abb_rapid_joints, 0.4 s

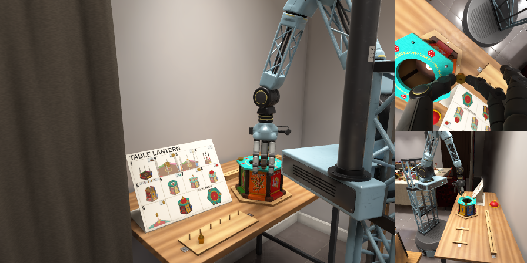R joints -8 21 12 140 -12 20 -118, 447 137 995, 0 0 -100, -86 51 1, 18, tips 0 -23 175, 30 95 176, 0 19 177, -30 95 176. Torso joints 601. Base. Camera -551 699 1377, 94 -26 -21, -27 -96 -2
MoveAbsJ [-8.5,21.2,12.0,139.9,-11.8,19.9,-118.2], vmax, fine, tool0;
g_MoveTo 18.5;
Set_thumb [0.0,-22.6,175.4];
Set_index [30.3,94.9,176.1];
Set_middle [0.0,19.2,177.4];
Set_ring [-30.3,95.1,176.0];
Set_torso [601.5];
Set_base [0.0,0.0,0.0];

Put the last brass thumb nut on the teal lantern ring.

MoveAbsJ [1.3,22.0,16.8,138.5,-17.8,21.5,-136.9], vmax, fine, tool0;
g_MoveTo 3.5;
Set_thumb [0.0,-15.6,172.6];
Set_index [30.3,94.5,176.3];
Set_middle [0.0,8.9,173.8];
Set_ring [-30.3,94.7,176.1];
Set_base [0.1,0.0,0.0];
